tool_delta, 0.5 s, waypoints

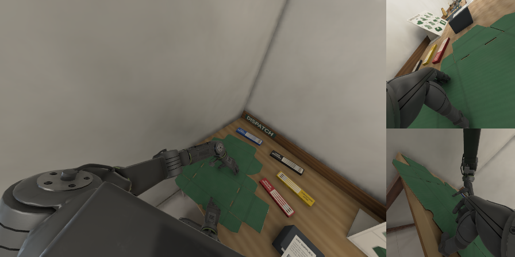R 83 748 117, 12 92 37, 28 -39 88, 30, tips 13 10 91, 13 68 91, 5 36 62, -8 34 56, -18 33 50. L 204 745 308, 2 100 -3, -92 3 39, 81, tips 13 11 103, 18 -89 104, 4 -90 105, -11 -90 102, -24 -88 86. Base. Head 24 49. Camera 759, 0 76 65, 100 0 0

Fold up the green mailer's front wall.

R496523465500500500499t499502499i500500500m500500500r500500500l500500500 L501501506498501500500t500500500m499500501 B500500500
